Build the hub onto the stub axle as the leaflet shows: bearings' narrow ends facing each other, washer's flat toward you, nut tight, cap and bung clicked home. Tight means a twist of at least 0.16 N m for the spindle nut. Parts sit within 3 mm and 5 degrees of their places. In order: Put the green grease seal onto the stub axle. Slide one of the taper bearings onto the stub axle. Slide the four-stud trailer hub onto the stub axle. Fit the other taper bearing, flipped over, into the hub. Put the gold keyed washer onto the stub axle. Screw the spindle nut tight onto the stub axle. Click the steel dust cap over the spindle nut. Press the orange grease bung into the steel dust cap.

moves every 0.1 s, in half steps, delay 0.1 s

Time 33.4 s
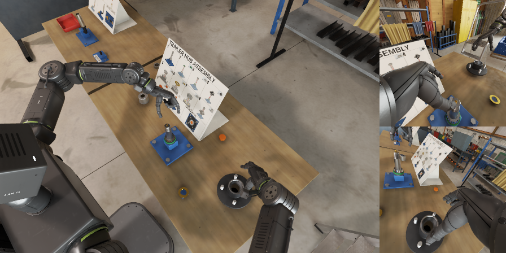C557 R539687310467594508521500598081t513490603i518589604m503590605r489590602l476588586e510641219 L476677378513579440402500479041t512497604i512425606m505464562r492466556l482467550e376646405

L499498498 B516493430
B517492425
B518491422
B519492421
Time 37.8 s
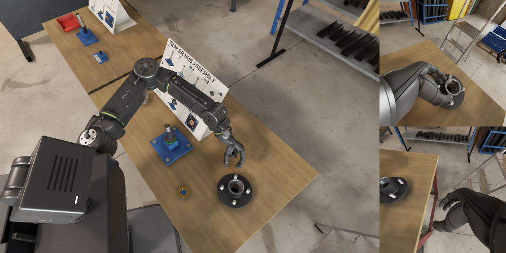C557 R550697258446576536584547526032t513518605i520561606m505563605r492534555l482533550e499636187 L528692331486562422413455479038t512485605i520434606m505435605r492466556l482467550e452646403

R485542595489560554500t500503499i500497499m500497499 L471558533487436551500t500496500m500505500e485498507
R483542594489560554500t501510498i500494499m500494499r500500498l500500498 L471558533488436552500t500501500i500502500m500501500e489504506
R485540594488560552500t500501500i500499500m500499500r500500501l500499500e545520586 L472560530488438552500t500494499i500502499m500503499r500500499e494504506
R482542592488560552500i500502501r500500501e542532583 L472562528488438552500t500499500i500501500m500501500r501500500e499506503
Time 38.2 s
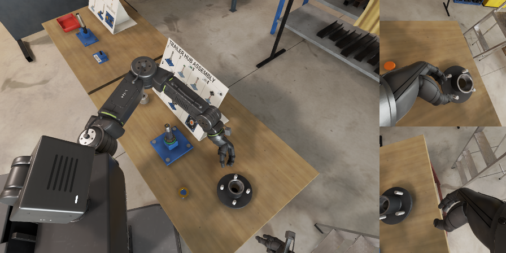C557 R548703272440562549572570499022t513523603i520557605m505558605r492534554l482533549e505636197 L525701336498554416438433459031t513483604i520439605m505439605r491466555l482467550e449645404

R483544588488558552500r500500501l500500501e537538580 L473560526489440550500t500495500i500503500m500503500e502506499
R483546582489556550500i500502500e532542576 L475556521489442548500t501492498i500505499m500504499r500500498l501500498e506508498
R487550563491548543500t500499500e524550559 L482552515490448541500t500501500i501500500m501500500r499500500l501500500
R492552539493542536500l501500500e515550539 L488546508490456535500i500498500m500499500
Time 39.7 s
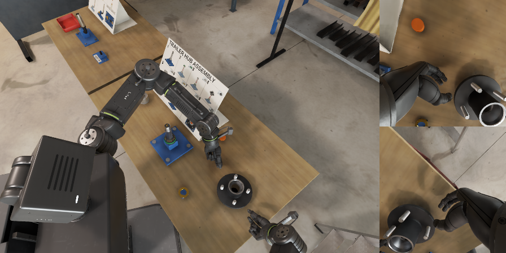C557 R545716291446542573525591466027t513519604i520559605m505559605r492534556l482533550e514649215 L521716341520549415497414450028t513481604i520440606m505441605r492466555l482467550e451648404

L499500498
L499500498
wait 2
R496514506 L501512491
R491528511 L505526484
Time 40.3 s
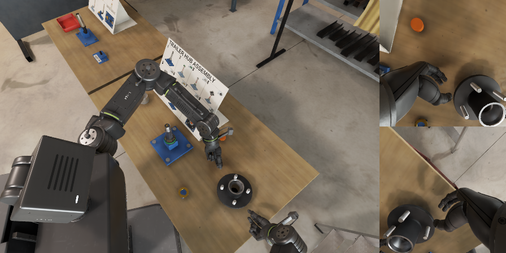C557 R545717291446542573525591466027t513519604i520559605m505559605r492534556l482533550e514649215 L521717340520549415497414450028t513481604i520440606m505441605r492466555l482467550e451648404

R485534524 L510534472
R481528532 L513530464499500498500
R477518539 L517518456
R475508544 L518508454
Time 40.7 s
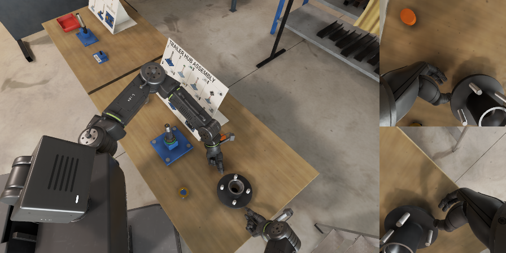C557 R543722296446542573525591466027t513519604i520559605m505559605r492534556l482533550e514652219 L523722335520549415497414450028t513481604i520440606m505441605r492466555l482467550e457650401

R476502542 L519502456
R478500537 L517500463
R487498523 L511498475
L504498486
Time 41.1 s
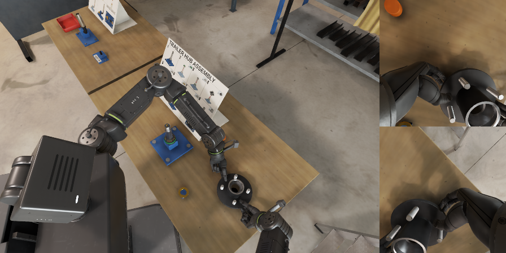C557 R540722303446542573525591466027t513519604i520559605m505559605r492534556l482533550e515652222 L526722329520548415497414450028t513481604i520440606m505441605r492466555l482467550e462650397

hold
hold
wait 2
Rt500505500i500495500m500495500 Lt500495501i500506500m500504501
Lt500495501
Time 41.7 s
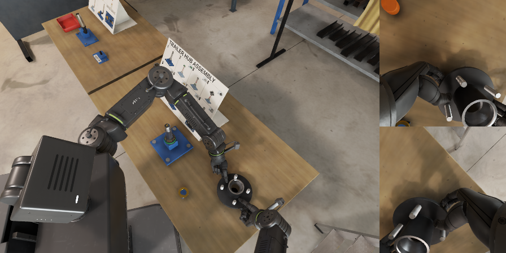C557 R540722303446542573525591466027t513519604i520559605m505559605r492534556l482533550e515652223 L526722328521548415497414450028t513481604i520440606m505441605r492466555l482467550e463650397

Ri500495500m500495500 Lt500495500i500506500m500505500
Rt500504500i500495500m500495500 Lt500493500i500506500m500506500
Rt500503500i500495500m500495500 Lt500493500i500506500m500506500
Rt500503500i500495500m500495500 Lt500494500i500506500m500505500
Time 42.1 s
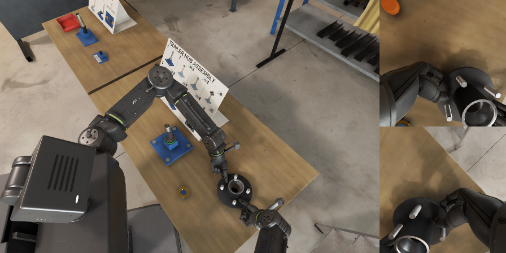C557 R540722303446542573525591466017t513524604i520554605m505554605r492534556l482533550e515652223 L526722328521548415497414450016t513475605i520447606m505446605r492466555l482467550e463650397

Rt500504500i500494500m500495500 Lt500500499i500501499m500506499
Rt500504500i500494500m500495500 Lm500506500
Rt500499500m500499500 Lm500505500
Rt501511496i499494497m500495497r500500499 Lt501489497i499505499m500502498
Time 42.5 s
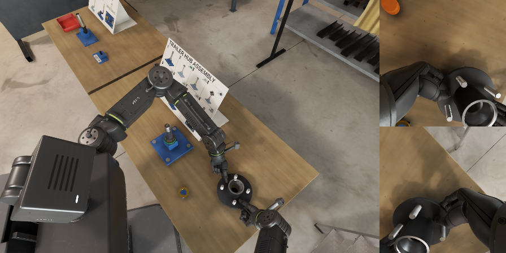C557 R540722303446542573525591466009t513527605i520549606m505549606r492534556l482533550e515652223 L526722328521548415497413450011t513475605i520449605m505452606r492466555l482467550e463650397

Rt503524490i497488494m499490494r500500497l500500498 Lt502476492i498511497m500507495r500500498l500500498
Rt504532484i496485492m499486491 Lt504467485i497516494m499512491
R497490499t504530485m499486492 L498490501t504467484i497517493m499514491r500500497l501500498
R497478497i498484493m500485492r500500498l501500498e500480500 L498478501l501499498e499486498
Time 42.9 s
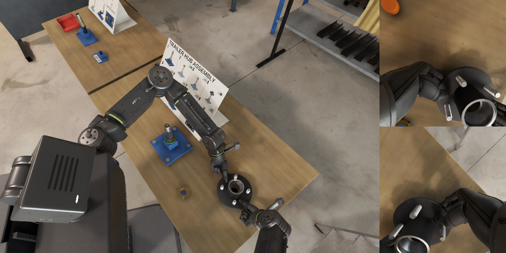C557 R540722303446542573525591466005t512530604i517548605m504548605r492534553l482533548e515652223 L526722328521548415497413450007t513471604i520450605m505453605r492466554l482467548e463650397

R497458497t505528486r500500498 L498458501r500500498e496478501
R498434494t505526487i500482492m503483490r500500498l501501498 L496436499t504471485i497519492m501516491r500500498l500500498e492466503
R498414494501502497500 L494416500r500500498l500500498
R498394494m504482489r500500498l500500498 L494396500
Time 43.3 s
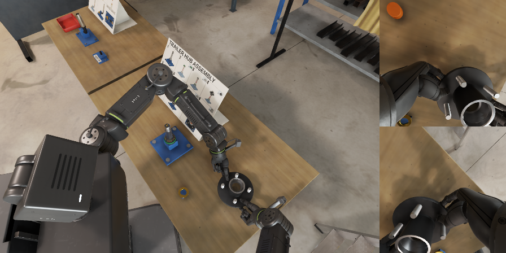C557 R539715303446542573525591466004t512532603i524547605m502550606r492534551l483534546e514646221 L527715328521548415497413450005t513469604i525451605m506451606r492466551l482466546e461646398

R499382496 L496384501t503471485i492516493m498518489r500500498l500500498
R501374496i492485493m501479488r500500498l500500498 L498374501
R499370496e488442496 L496372501
R498368494i491484492r500501498l500501499e487442498 L496372501t506473486i496517492m499520487r500499498l500499499
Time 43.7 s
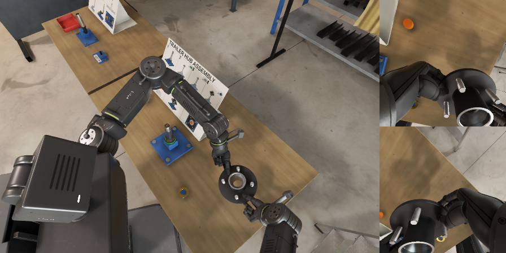C557 R540699303447542574525591466004t512532603i525547605m505551606r492534549l482533544e513639219 L527698328521548415497413450005t511468604i520451605m505450606r492466549l482466544e458641399

R498372494e488448502 L494376500
R500382494500500500500t505525488i491482491e487454504 L494386500
R500408494e489464506 L494410500
R500440494 L496444501
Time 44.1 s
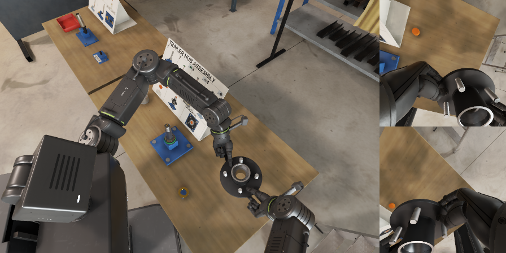C557 R539678303447542573525591466004t512532603i522548605m505550606r492534548l482534543e510628218 L526678328521548415496413450005t511468604i514450605m504451606r492465547l482465543e455632398

Rt505525487r499501499l500501499 Li503519492r500499500
hold
L496494501500500500500
hold
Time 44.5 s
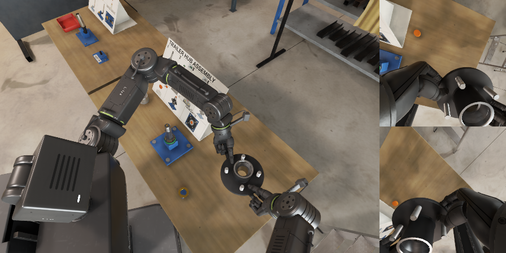C557 R539675303446542573524591466004t512532603i521548606m505550606r491535547l482535542e510627218 L527675328520548415496413450005t511468604i513450605m504451606r492465547l482465543e455631398

Lt505474487r499499499
B498505500
Rt506524488r500501500 B494513501
B490523503
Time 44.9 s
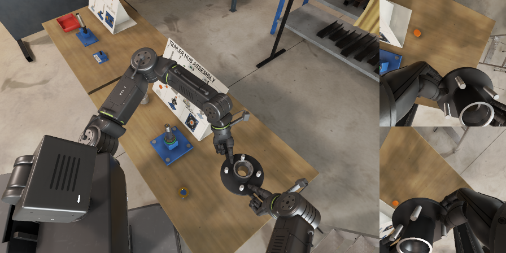C557 R539675304446541573524591466004t513532603i521548606m505550606r491535547l482535542e508627220 L526675329520548415497413450005t511468604i514450605m504451606r491464547l482465543e453631400

B486531505
B482540506
Lt504474488m500520487 B478548506
B475554506
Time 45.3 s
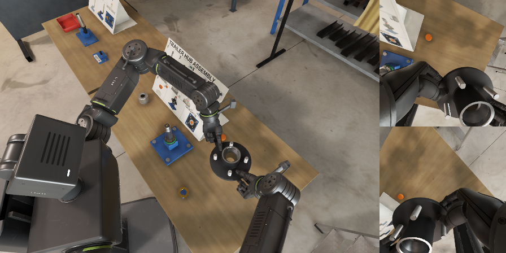C557 R528675321445542572525591467005t513532603i521548606m505550606r491536547l482535542e499627236 L514675345522548415497413451005t511468604i514450605m504451606r491464547l482465543e441631415

Lt503475488i502520491 B473558507
B471562508
Li501519492 B470565509
Li496514494m499520486 B470566509
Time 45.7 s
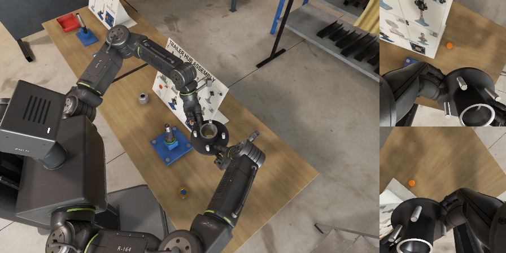C557 R510675346444542571526591467004t512532603i521548605m505550606r491536547l482535542e483627260 L496675370524548415498413451005t512468604i523451605m505451606r491464547l482465543e422631438

Rt507524488i495480490m498479487 Li494512495m499521486 B470565509
B471562508
Li496516494 B473558507
B476554507
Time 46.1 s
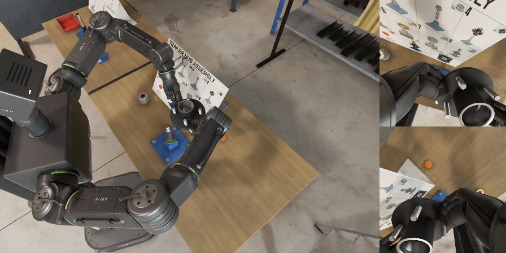C557 R491675372442542570527591467005t513532603i520548606m506549606r491536547l482535542e467627285 L477675396526547416499413451005t512468604i520449606m505451606r491464547l482465543e401631461

Li497518493 B478548506
B482540505
B485532504
B490523503
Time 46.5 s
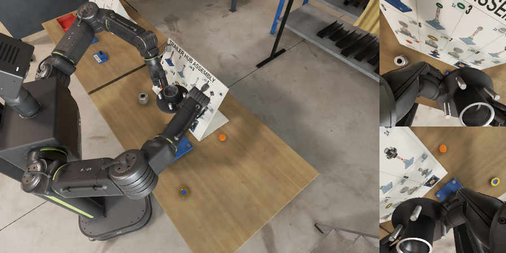C557 R478675389441542569527591468005t513532603i520548606m506549606r491536547l482535542e456627301 L464675412527547416500413451005t512468604i519450606m505451606r491464547l482465543e387631476

B494514502
hold
hold
hold
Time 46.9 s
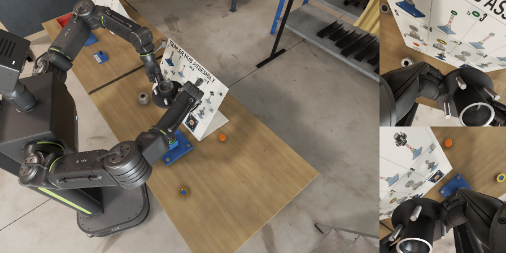C557 R476675391441542569527591468005t513532603i520548606m506549606r491536547l482535542e453627304 L461675415527547416501413451005t512468604i519450606m505451606r491464547l482465543e385631479

hold
hold
R492488484500500500500t507523489i497481491m497480487 L493490485500500500500t504476489m499521485
R494486464499502503500 L494486468498502501500
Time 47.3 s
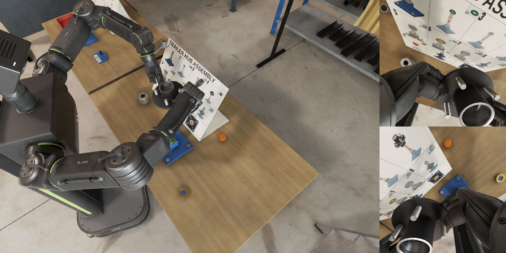C557 R476675391441542569527591468005t513532603i519548606m506549606r491536547l482535542e453627304 L461675415527547416501413451005t512468604i519449606m505451606r491464547l482465543e384631479

R492482439499504503500 L494482443499504503500
R491478423499504503500 L495478428499504504500
R488474407497506503500 L492474414499506504500
R487472399496506506500e475490426 L492472406499506504500
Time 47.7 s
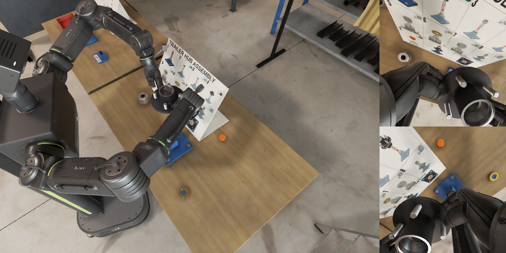C557 R475673380441541570525591467005t514532603i517549606m506549606r491536547l482535542e451626294 L461672404524547415501412452006t513468604i519449606m505451605r491464547l482465543e390629476

R487474399496506506500 L491474404499506504500
R487480405496504506500 L491480410499504504500e549474452
R489494423497504503500t504523489m497480487 L493494429499504504500e542486461
R491506446497504503500 L494508451499504503500e530492471
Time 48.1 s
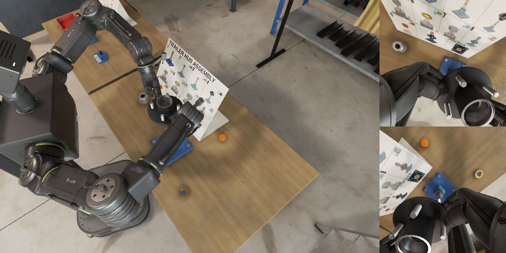C557 R474671365442540571520591465005t514532603i517549606m506549606r491536547l482535542e446626281 L460670389521546414503412453005t513468604i519449606m505451605r491464547l482465543e397625468

R492508471 L494510475
hold
hold
R496494499 Lt501476489m499521485
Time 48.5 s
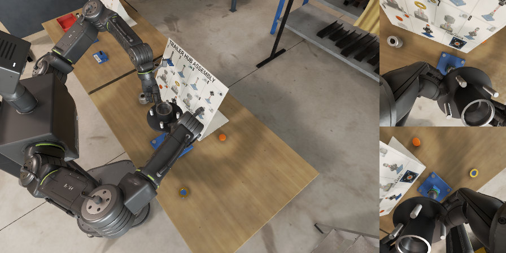C557 R473672361443540572519591464005t514532603i517549606m506549606r491536547l482535542e445627278 L460672386519546413503411454005t513468604i519449606m505451605r491464547l482465543e399625467

hold
hold
R497496499498500494500 L496500501501500496500
R497500499498500488500t504522490i499481491m497479486 L496508501501500489500
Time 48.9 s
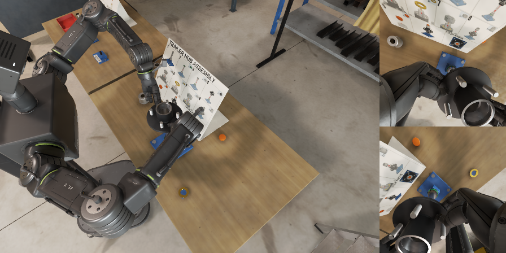C557 R473673361443540571520591464005t514532603i517549606m506549606r491536547l482535542e445627278 L460672386519545413502411454005t512468604i519449606m505451605r491464547l482465543e399625467

R496512499 L494520502
R496526499 L494530502
R496540499 L494542500
R497552499 L496552499
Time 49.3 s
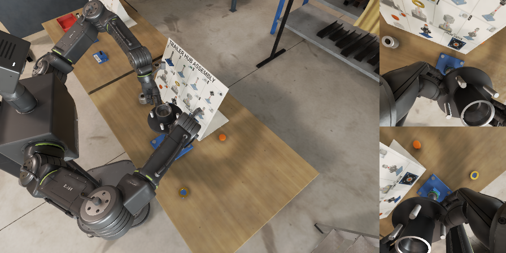C557 R473677361445543571523590464005t514531603i521548606m506549606r491536547l482535542e445628277 L460677386521544413498411455005t512468604i519449606m505451605r491464547l482465543e399627468

R497562499 L496564499
R496570499e513524508 L496570499
R496574499e515526512 L494576502
R494576500e515526512 L494576502
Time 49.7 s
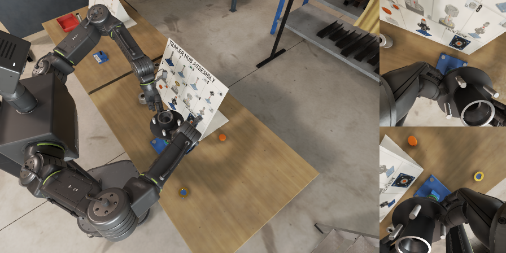C557 R473689361444543571523590464005t514531603i521548606m506549606r491536547l482535542e447633277 L460689385521544413498411455005t512468604i519449606m505451605r491464547l482465543e402632468

R494570500e515530512 L494572502
R496564499t502522490e512526511 L496564499
R496554499 L496554499
R496544499 L496544499
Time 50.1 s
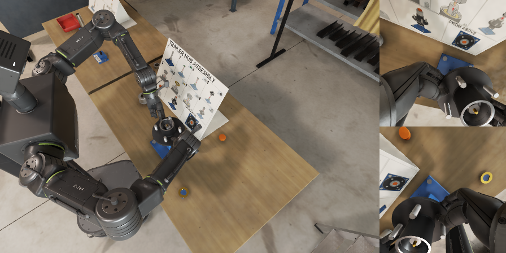C557 R473701361444543571523590464005t514531603i521548606m506549606r491536547l482535542e449637279 L460701385521544413499411455005t512468604i519449606m505451605r491464547l482465543e404638468

R496532499 L496532499
R496522499 L496524499t502477490i498518492m499522484
R496512499 L496512499
Le508498491
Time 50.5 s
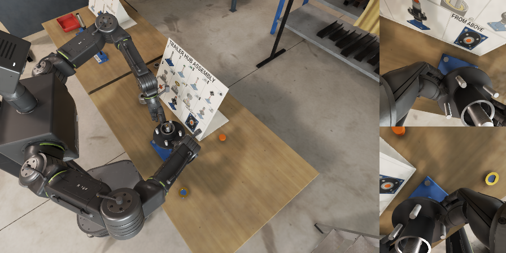C557 R473706361444543571523590464005t514531603i521548605m506549605r491536547l482535542e450640279 L460706385521544413499411455005t513469604i522450606m505452605r491464547l482465543e405640467

Lt501475489i495514495
R498498501497500499500 Lt500474488i494512495
hold
R496498501 Lt501474488i495515494m499520485
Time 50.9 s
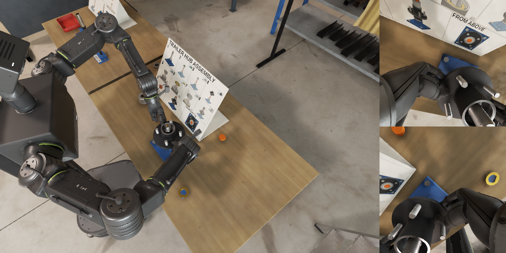C557 R473707361445543571524590464005t514530604i521548605m506548605r491536547l482535542e450640279 L460707386522544413498411455006t513469604i521450606m505452605r491464547l482465543e405640467

hold
R496504501t501512496i498491497m498489494 L497504499t500487495i498508497m499511493
Rt500500501i500499500m500499500 Lt500501500i499500500m501500500
Rt500499500i500501500m500501500 Li500499500m501499500
R494504502t500499500i500502500m501502500 L497504497t500501500i500498500m501498500
Rt500500499i500503500m501503500 Lt500501500i500498500m500498500
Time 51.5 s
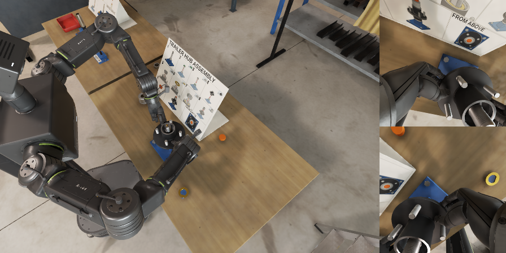C557 R473707361445543571524590464009t514527605i521549606m506549606r491536547l482535542e450640279 L460707385522544413498411455010t513473605i521449606m505451605r491464547l482465543e405640467

Rt500499499i500503500m500503500 Lt500501500i500497500m500497500
Rt500493500i500509500m500509500r500499503l500499503 Lt500507499i500492500m500491500r500501503l500500501
Rt499491500i499509500 Lt499513499i499488500m500486500l500502505
R507498489t499490500m499507500r500499506l501498505 L494498513t499520498i499484499m500483500r500502506l500501504
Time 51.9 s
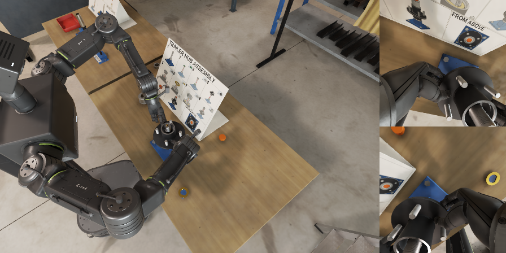C557 R473707361445544571524590463016t514524604i521552605m506553605r491536547l482535543e450640280 L460707385521544413498411454017t513476605i521446606m505448605r491464547l482465543e406640466

R522496470t499496500r500499504l500499502 L489496537t500519500i499483500m501482501r500500504l500501502
R532494456501494496500t500501500r500500503l501498503 L478486562503504497500i499486500m501486500r500500503l501501502
R533494453504486488500r500500502 L466470576509510495500r500500502l501501502
R530490456507472477500l501499502 L456444576514520491500t500502500i500497500
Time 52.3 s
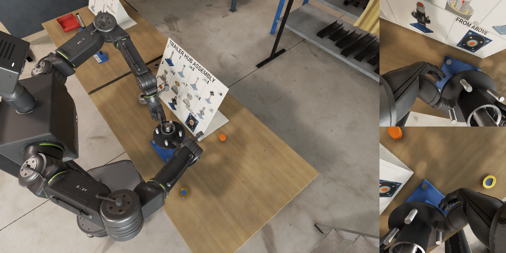C557 R477707356444544570525590464029t513518604i520560606m505560605r491534553l482533548e449641277 L458706392521545413497412453060t513497604i520425606m506425605r491465553l482467548e399640472

R527484460510460465500r500500502e489496478 L446416571519526487500r500500502e420460544
R526478458513452456500e485492473 L440394560523532486500r500500501l500500501e418452538
R527472455515444449500l500501501 L435382553523534486500e416450532
R526468451516440446500r500499501 L436380549525536485500r500501501
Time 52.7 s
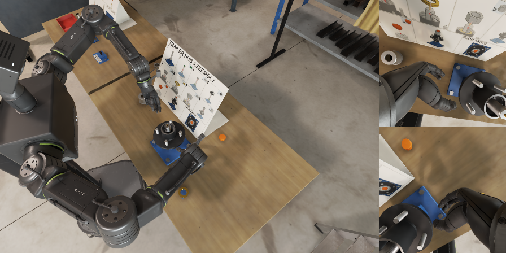C557 R481705349439552560549584478028t513519604i520560606m505560605r491534555l482532549e446641272 L450693403513553416484418445062t513498604i520423606m506423605r491466555l482468549e385633479

R526466451515438444500 L439380552525536485500
R524464452515438444500 L443386563525536485500
R522462453515438444500 L449396580523536486500e416488521
R522460453515436444500 L460416602523536486500e415492518
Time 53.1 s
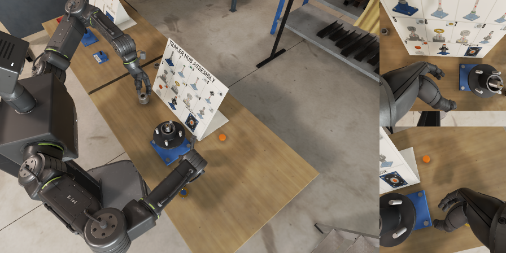C557 R486700340439567543576564508028t513519604i520560606m505560605r492533556l482533550e441642265 L440674413502564423465428440062t513498604i520423606m506423605r491466556l482468550e371629483

R520462451515436444500 L474440618524536484500e418492513
R520462451516436446500 L489462630524534484500e425496510
R518462452516438446500 L497480638525534485500e441512511
R518462452516438446500 L502490640525534485500e455522511
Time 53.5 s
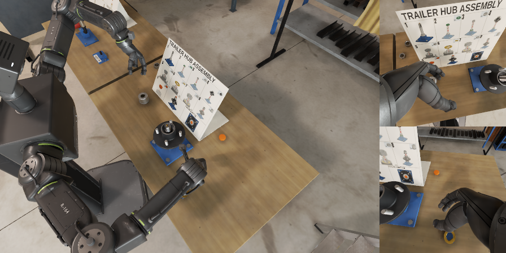C557 R490695333448580530583540538028t513519604i520560606m505560605r492533556l482533550e437643260 L436665430495572431449439440062t513498604i520423606m506423605r491467556l482468550e361628485

R516464453515442449500 L505496642527534485500e466530511
R515468457514446453500 L507498643527534485500e472530509
R513472464512454460500 L507502643527534485500e479526507
R508480474509466470500 L511510642527534485500
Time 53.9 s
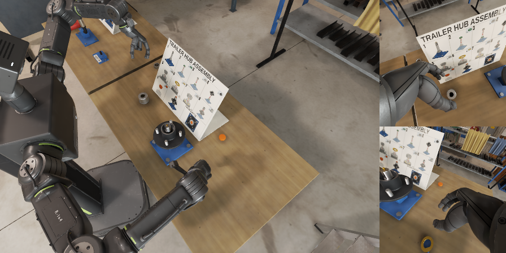C557 R494689324466591522571509570028t513519604i520560606m505560605r492533556l482533550e432646254 L437664457489582445431453445062t513498604i520423606m506423605r491467556l482468550e353634487

L518522637526534483500
R500496494 L526538630526534483500
L535558619526534483500
L544576606527534485500
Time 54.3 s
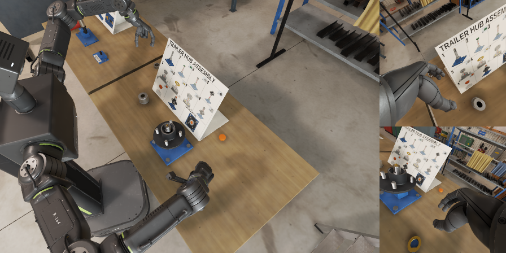C557 R495687321473594522563500578028t513519604i520560606m505560605r492533556l482533550e431647253 L440668479487590459417467454062t513498604i520423606m506423605r491467556l482468550e352638488

L551592590526534483500
L556600578526534483500
R497498499 L557606572526534483500
L557608570526532483500
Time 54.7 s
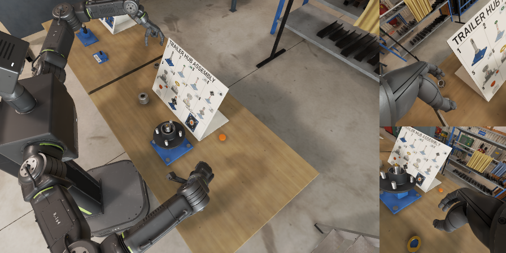C557 R495687321473594522563500578028t513519604i520560606m505560605r492533556l482533550e431647253 L449683495488596473407480469062t513498604i520423606m506423605r491467556l482468550e359640488

L556610568525532481500
L555608564525532481500e565534493
L551606559524530484500e566540489
L541596547522526484500e558542489
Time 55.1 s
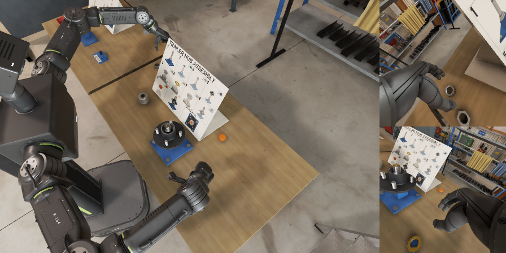C557 R495687321473594522563500578028t513519604i520560606m505560605r492533556l482533550e431647253 L458699505493599486402491483062t513498604i520423606m506423605r491467556l482468550e366644488

L525586532519522487500
L512566517515516489500
L504540507
L501516502505504496500
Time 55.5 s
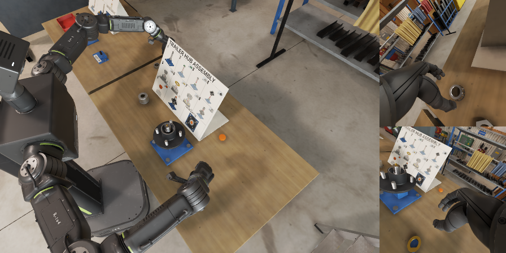C557 R495687321473594522563500578028t513519604i520560606m505560605r492533556l482533550e430647253 L463714512499600497400499496062t513498604i520423606m506423605r491467556l482468550e374651487

hold
L499500498
hold
hold
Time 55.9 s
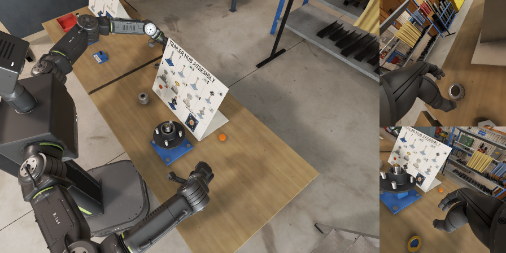C557 R495687321473594522563500578028t513519604i520560606m505560605r492533556l482533550e430647253 L464716512500600499400500498062t513498604i520423606m506423605r491467556l482468550e374652487

L497498499
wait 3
L501518497
L503538497
L503552495
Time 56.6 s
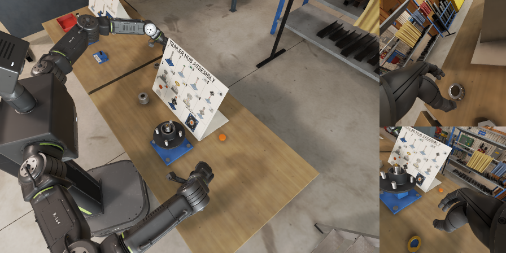C557 R495687321473594522563500578028t513519604i520560606m505560605r492533556l482533550e430647253 L464718512500600499400500498062t513498604i520423606m506423605r491467556l482468550e375653486

R498500501 L501554496
L499544498
L499534498
L499520498501502502500
